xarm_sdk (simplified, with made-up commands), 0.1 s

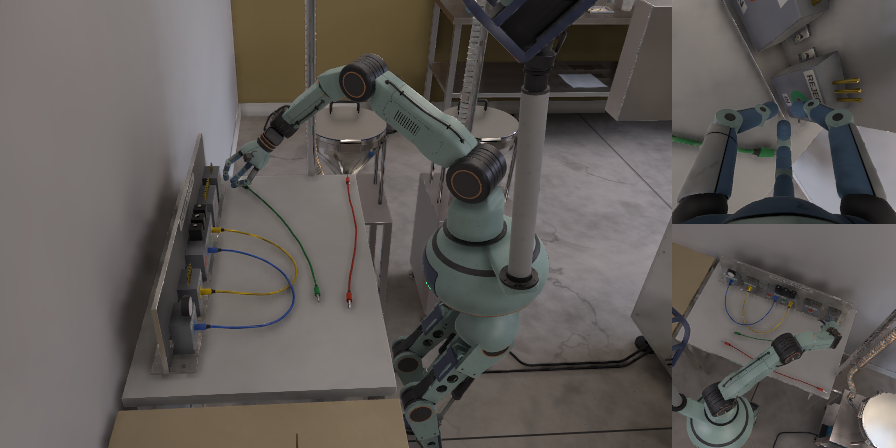R 621 -359 913, 68 11 -72, 48 -81 33, 18, tips 0 -16 147, 15 9 147, -14 8 147. Base. Camera 437 1266 1856, -7 -82 -57, -100 7 2
arm.set_servo_cartesian([621.4, -359.1, 913.4, 155.2, -37.3, 46.3])
arm.set_gripper_position(105)
arm.move_thumb(0.0, -16.3, 146.8)
arm.move_index(15.5, 8.9, 146.5)
arm.move_middle(-14.1, 7.9, 146.7)
base.move(0.0, 0.0, 0.0)

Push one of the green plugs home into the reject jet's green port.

arm.set_servo_cartesian([613.3, -361.1, 911.7, 152.7, -37.8, 39.3])
arm.set_gripper_position(178)
arm.move_thumb(0.0, -22.7, 146.3)
arm.move_index(20.2, 11.5, 146.6)
arm.move_middle(-19.8, 11.6, 146.9)
